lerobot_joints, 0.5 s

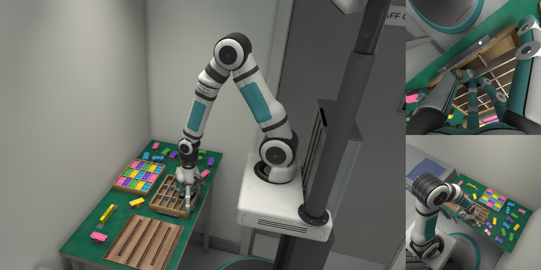R joints 10 27 138 4 14 -11, 393 -53 30, 1 1 -100, 100 -4 1, 2, tips 0 -8 146, 105 -34 135, 6 7 147, -7 7 147, -106 -35 135. Torso joints 684. Base. Camera 144 918 917, 17 -84 -51, -97 -22 4
{"j1.pos": 9.8, "j2.pos": 26.8, "j3.pos": 138.4, "j4.pos": 3.6, "j5.pos": 14.2, "j6.pos": -11.0, "grip.pos": 1, "thumb_x.pos": 0.0, "thumb_y.pos": -8.2, "thumb_z.pos": 146.3, "index_x.pos": 105.2, "index_y.pos": -34.3, "index_z.pos": 134.8, "middle_x.pos": 6.3, "middle_y.pos": 7.1, "middle_z.pos": 147.2, "ring_x.pos": -6.7, "ring_y.pos": 6.8, "ring_z.pos": 147.5, "little_x.pos": -106.1, "little_y.pos": -34.8, "little_z.pos": 134.9, "t1.pos": 684.0, "forward.pos": 0.0, "left.pos": 0.0, "turn_left.pos": 0.0}

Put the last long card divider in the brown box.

{"j1.pos": 9.8, "j2.pos": 26.9, "j3.pos": 138.5, "j4.pos": 3.6, "j5.pos": 14.1, "j6.pos": -11.1, "grip.pos": 4, "thumb_x.pos": 0.0, "thumb_y.pos": -9.2, "thumb_z.pos": 146.3, "index_x.pos": 106.0, "index_y.pos": -34.5, "index_z.pos": 134.6, "middle_x.pos": 7.7, "middle_y.pos": 8.6, "middle_z.pos": 146.7, "ring_x.pos": -8.0, "ring_y.pos": 8.3, "ring_z.pos": 147.1, "little_x.pos": -106.3, "little_y.pos": -34.6, "little_z.pos": 134.5, "t1.pos": 683.9, "forward.pos": 0.0, "left.pos": 0.0, "turn_left.pos": 0.0}
